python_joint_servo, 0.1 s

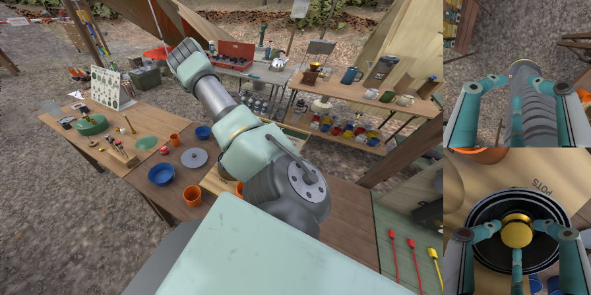R joints 111 25 136 117 88 38 30, 264 -509 81, 0 0 -100, 100 4 0, 62, tips 0 -39 147, 34 19 147, -33 19 147. L joints 120 68 -93 123 -114 131 -19, 353 330 384, 0 0 -100, 86 -50 0, 40, tips 0 28 147, 24 -14 147, -24 -14 147. Torso joints 415. Base. Head -59 45. Camera 67 -70 673, 36 -61 -71, -86 -51 0
right.servo_j([1.935, 0.436, 2.381, 2.049, 1.538, 0.669, 0.520])
right.gripper.move(0.062)
right.move_thumb(0.000, -0.039, 0.147)
right.move_index(0.034, 0.019, 0.147)
right.move_middle(-0.033, 0.019, 0.147)
left.servo_j([2.094, 1.178, -1.622, 2.154, -1.993, 2.289, -0.339])
left.gripper.move(0.040)
left.move_thumb(0.000, 0.028, 0.147)
left.move_index(0.024, -0.014, 0.147)
left.move_middle(-0.024, -0.014, 0.147)
torso.move(0.415)
base.move(0.000, 0.000, 0.000)
head.move(-1.030, 0.787)

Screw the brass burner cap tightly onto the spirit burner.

right.servo_j([1.944, 0.446, 2.389, 2.043, 1.528, 0.647, -0.067])
right.gripper.move(0.061)
left.servo_j([2.093, 1.178, -1.622, 2.154, -1.994, 2.288, -0.338])
left.move_thumb(0.000, 0.027, 0.147)
